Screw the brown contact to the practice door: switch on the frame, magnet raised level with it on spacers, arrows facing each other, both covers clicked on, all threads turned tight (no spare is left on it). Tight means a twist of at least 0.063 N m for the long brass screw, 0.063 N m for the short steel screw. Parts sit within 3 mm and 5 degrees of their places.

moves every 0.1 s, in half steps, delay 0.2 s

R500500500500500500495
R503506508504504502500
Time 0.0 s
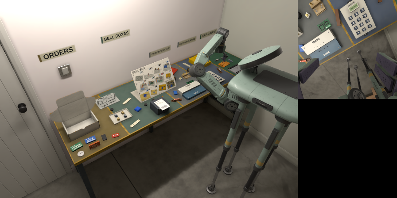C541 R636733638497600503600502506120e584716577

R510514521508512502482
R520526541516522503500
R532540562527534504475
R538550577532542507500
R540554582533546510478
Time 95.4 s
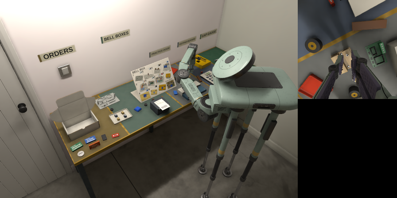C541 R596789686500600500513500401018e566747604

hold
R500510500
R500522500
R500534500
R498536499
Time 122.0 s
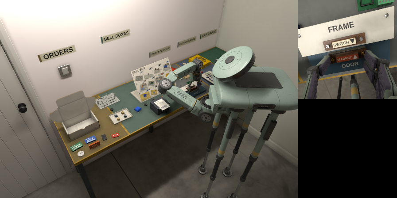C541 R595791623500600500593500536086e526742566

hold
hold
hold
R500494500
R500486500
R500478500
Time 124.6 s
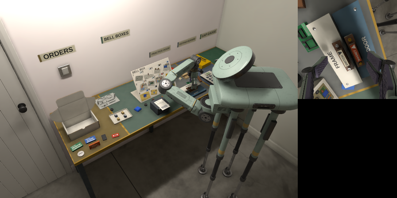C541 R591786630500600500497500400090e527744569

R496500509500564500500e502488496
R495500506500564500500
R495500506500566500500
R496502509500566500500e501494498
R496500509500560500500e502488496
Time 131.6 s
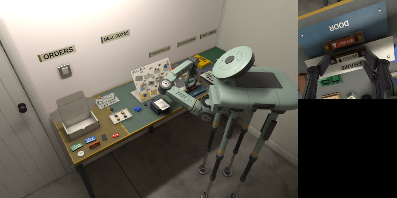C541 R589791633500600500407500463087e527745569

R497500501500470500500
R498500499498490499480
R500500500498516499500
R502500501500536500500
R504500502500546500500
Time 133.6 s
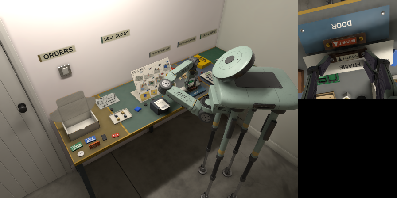C541 R589791633500600500404500471076e527745569

R500500500500490500500
R498502499500466500500
R498500499500454500500
R498500499500456500496
R498500499500470500500
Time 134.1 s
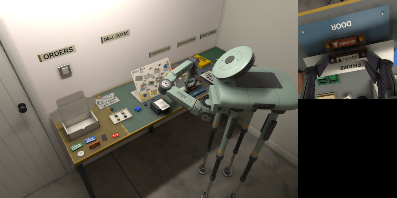C541 R589791633500600500411500454085e527744569

R498500499500490500482
R500500500500516500500
R502500501500536500500
R504500502500544500500
R504500502500542500500
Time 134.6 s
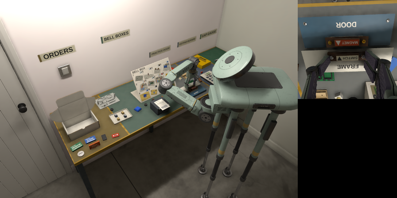C541 R589791633500600500410500457079e527744568

R502498501500532500500
R502500501500516500507
R500500500500490500500
R498502499500466500500
R498502499500454500500
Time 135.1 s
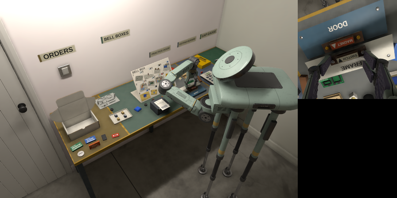C541 R589791633500600500406500467082e527746569

R498500499500454500497
R498500499500470500500
R498500499500490500483
R500500500500516500500
R502500501501534498500
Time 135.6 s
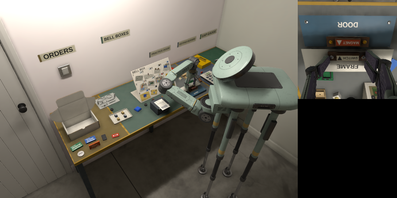C541 R589791633500600500417500444080e527743568

R502500501501528498500
R502500501500512500500
hold
hold
hold
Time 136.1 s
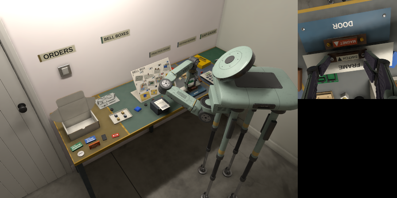C541 R589790633500600500409500458078e527744569

R502502501500518500500
R503500499500534500500
R502500501500530500500
R502502501500514500508
R500502500500488500500
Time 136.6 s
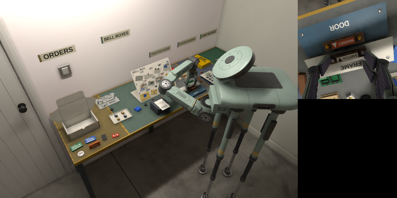C541 R589790633500600500403500475075e527746569

R498504499500464500500
R498502499500452500500
R498500499500454500497
R498500499500470500500
R498500499500490500483
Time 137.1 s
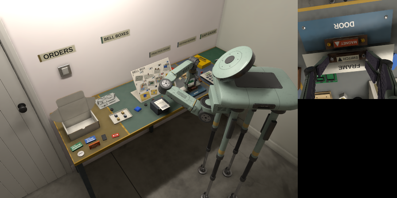C541 R589791633500600500415500447084e527744568

R500500500500516500500
R502500501500538500500
R504500502500546500500
R504500502500542500500
R502500501500530500500
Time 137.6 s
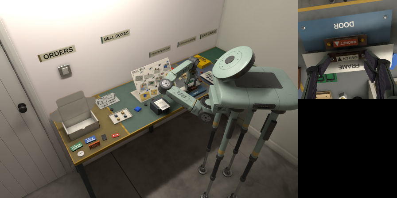C541 R589790633500600500408500462078e527745569

R502502501500514500508
R500502500500488500500
R498504499500464500500
R498502499500454500500
R498500499500454500496
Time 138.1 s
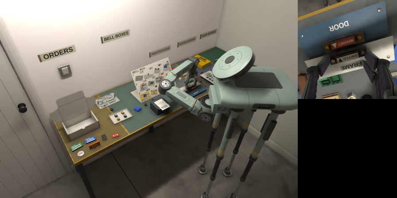C541 R589791633500600500409500459085e527745569

R497498501500470500500
R498500499500488500483
R502500501500514500500
R502500501500536500489
R504500502500542500500
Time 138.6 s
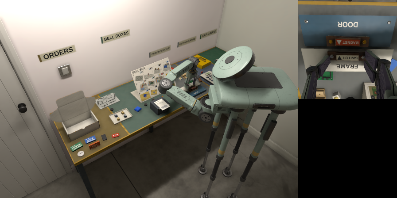C541 R589791633500600500415500447080e527743568

R502500501500540500500
R502500501500528500500
R502502501500512500508
R501502498500488500500
R498502499500470500500
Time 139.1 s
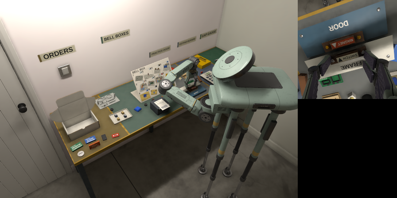C541 R589790633500600500404500472079e527746570

R498500499500460500500
R498500499500460500500
R498500499500470500500
R498500499500484500484
R500500500500500500500
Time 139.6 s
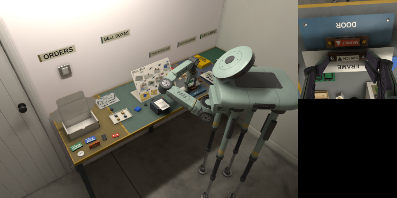C541 R589791633500600500418500443085e527743568

R500500500500510500500
R502500501500520500500
R501500503500528500500
R502500501500520500500
R502500501500508500500
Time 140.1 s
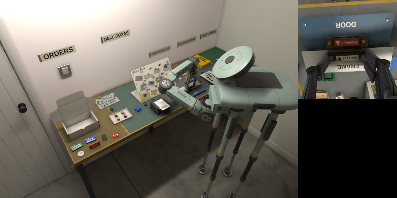C541 R589791633500600500411500454079e527744569

hold
hold
hold
R502500501500516500500
R502500501500530500500
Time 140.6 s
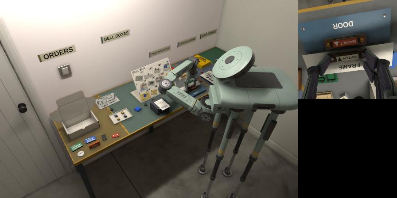C541 R589791633500600500409500458078e527745569

R502500501500528500500
R502500501500514500508
R501502498500490500500
R499502497500468500500
R496500498500458500500
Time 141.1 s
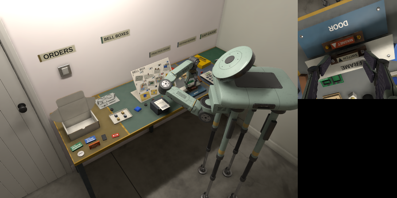C541 R589791633500600500406500466085e527746569

R498500499500460500500
R498500499500472500500
R498500499500486500484
R500500500500498500500
R500500500500510500500
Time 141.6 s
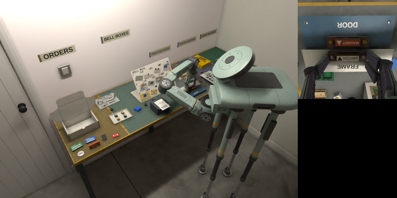C541 R589791633500600500418500443083e527743568

R501500503500520500500
R501500503500526500500
R502500501500520500500
hold
hold
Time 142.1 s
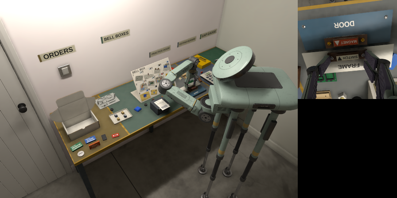C541 R589791633500600500410500456078e527745569

hold
R502500501500516500500
R502500501500530500500
R502500501500526500500
R503500499500514500510
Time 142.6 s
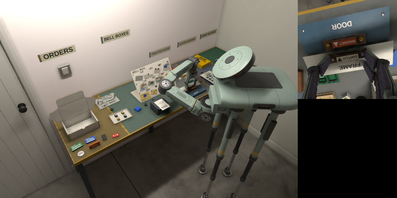C541 R589790633500600500405500469076e527746569

R500500500500490500509
R497502501500468500500
R496502498500458500500
R498500499500460500500
R498500499500472500500
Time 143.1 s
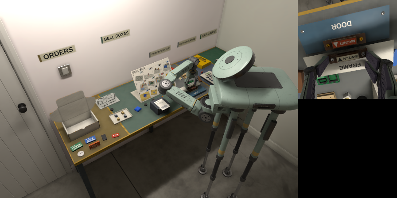C541 R589791633500600500411500455085e527745569

R498500499500486500484
R500500500500498500500
R502500501500510500500
R502500501500522500500
R501500503500528500500
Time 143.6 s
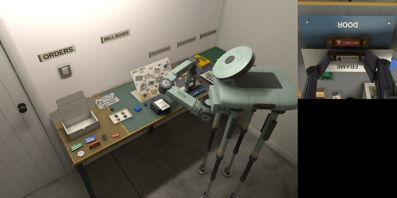C541 R589791633500600500415500447080e527743568

R501500503500520500500
hold
hold
hold
R501500503500518500500
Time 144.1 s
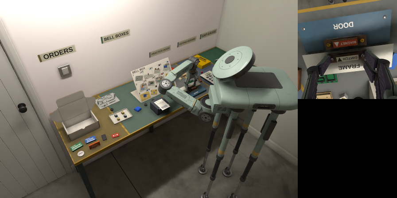C541 R589791633500600500410500456078e527745569

R501500503500532500500
R502500501500532500500
R503500499500518500510
R501500498500494500508
R499500497500472500500
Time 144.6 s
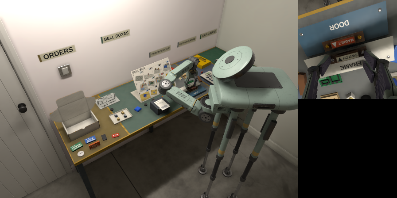C541 R589791633500600500405500470079e527746570

R498500499500462500500
R498500499500460500500
R498500499500472500500
R498500499500486500484
R500502500500498500500
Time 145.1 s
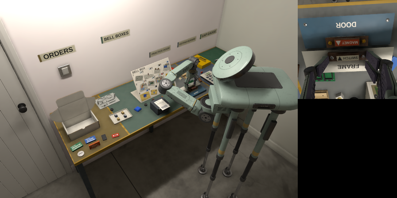C541 R589791633500600500417500445085e527743568

R500502500500508500500
R502500501500522500500
R502500501500528500500
R501500503500522500500
hold
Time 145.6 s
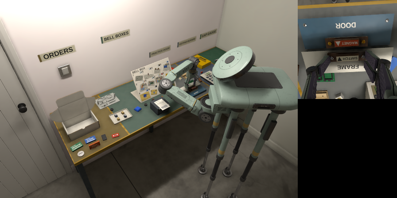C541 R589791633500600500412500452079e527744569

hold
hold
R500500500500506500511
hold
hold
R500500500502504501500
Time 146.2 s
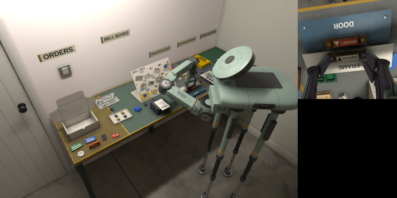C541 R589791633500600499410500456082e527745569

hold
R500500500
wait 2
R500494500
R500488500
R500478500
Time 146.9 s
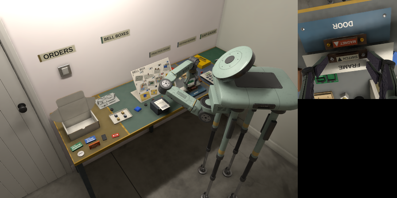C541 R589791633500600500410500457090e527745569

R500474500498500499460
R498482499498492499460
R496494496500480500460
R492500494500462500460
R489502490500448500460
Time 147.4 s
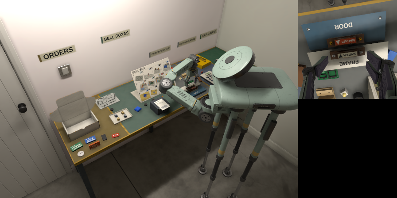C541 R589786633500600500412500453083e528742568

R486502488500440500460
R486500488500438500460
R486500488500438500462
R487500489500438500500
R486500488500436500500e492502485
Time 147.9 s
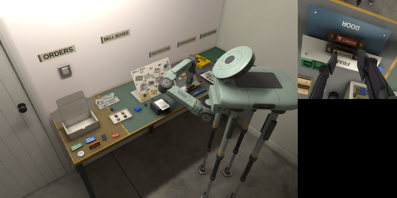C541 R585786630500600500446500416039e526737562

R487500489500438500500e490508488
R487502489500438500500e496494485
R487500489500442500500e499484479
R490500493500456500500e495502488
R493500496500472500500e492520503
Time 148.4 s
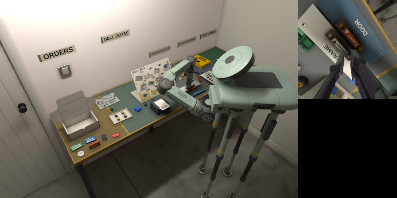C541 R582786627500600500506500400015e525735557

R496500498500488500500e495518506
hold
hold
hold
R500504500
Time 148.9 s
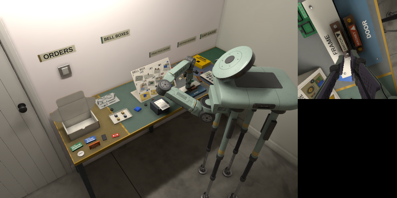C541 R581786626500600500519500402015e523738557

R500508500
R501514498
R501518498
R500516500
R500510500500498500485
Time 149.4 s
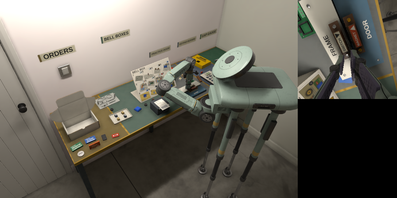C541 R581789626500600500519500402015e523739557

R500504500500500500500
hold
R500502500497510501500
R500502500498520499500
R500502500500528500500
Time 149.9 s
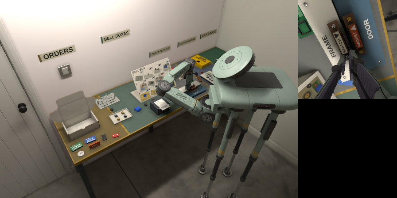C541 R581790626500600500517500401008e523740557

R500502500500532500500
R500502500500526500500
R500502500500516500500
hold
hold
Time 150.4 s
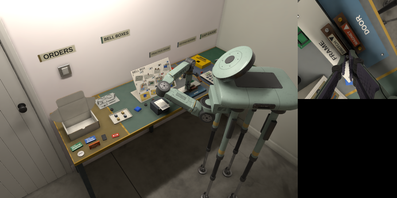C541 R581790626500600500495500400007e522742558

R500502500500504500510
R500500500500504500507
hold
R500498500497498501500
R501492498497496501500
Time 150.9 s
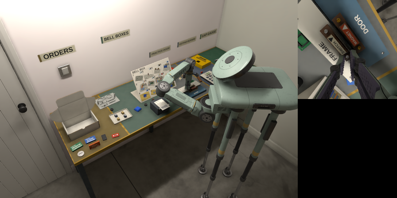C541 R581790626500600500493500400014e522742558

R504484493500494500500
R513482478502480501500
R524488465500466500500
R523502467500466500500
R516516477501476498500
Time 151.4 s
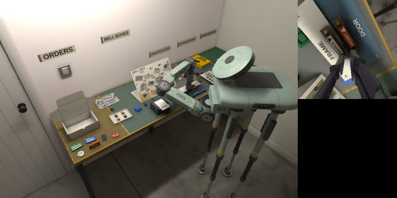C541 R583787622500600500508500400014e523738556

R506518487500486500500
R502512496498496499486
R500506500
R500502500500504500500
R500502500500510500500
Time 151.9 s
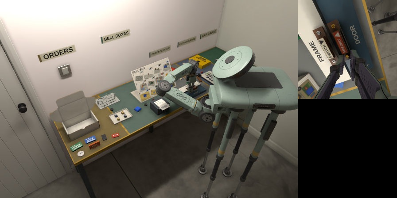C541 R585790619500600499519499402008e523738555

R500502500500518500500
R500502500500526500500
R499502502500532500500
R500500500500526500500
R500500500500516500500
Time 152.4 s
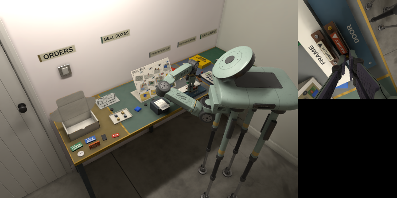C541 R585790619500600500501500400007e522740556

R500500500498510499500
hold
hold
R500500500500502500510
R500500500500502500507
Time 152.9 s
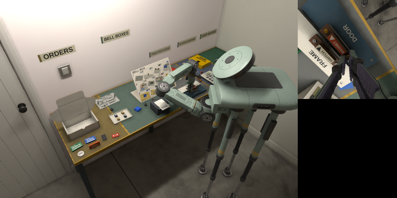C541 R585790619500600500493500400007e522741556

R500498500500500500500
R500498500500498500500
R502492501
R504486502500496500500
R508482506500482500500
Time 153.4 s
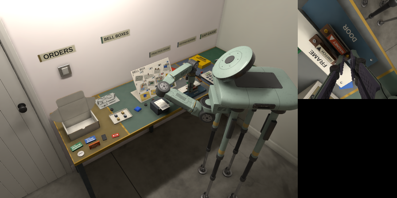C541 R585789619500600500494500400014e522741556

R515480510500468500500
R520488514500454500500
R523496516500444500500e515490523
R527500518500438500500e514504531
R528502520500438500500e516500530
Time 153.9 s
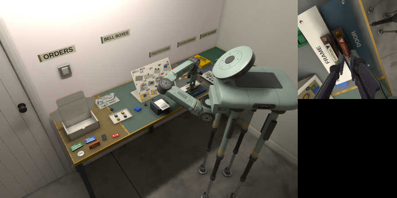C541 R590785622500600499527499404014e526735560

R526502520500438500500e515506532
R527502518502438501500e515502528
R527502518502438501500e518490522
R527502518500438500500e515502528
R525504517500442500500e514506527
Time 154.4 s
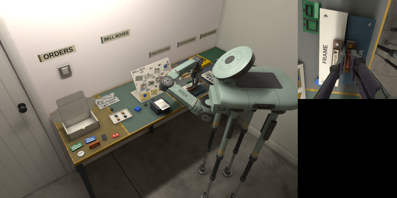C541 R597786627500600500576500435014e530735568

R523508516500448500500e516496521
R517512511500462500500e511500514
R508516506500478500500e504516515
R503516504e496524512
R502512501500498500486e494524508
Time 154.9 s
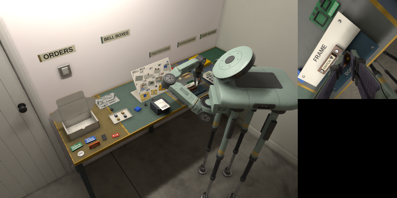C541 R602788631500600499596500470014e533737573

R501506498
R500502500500502500500
R500502500500510500500
R500502500500520500500
R503502499500528500500
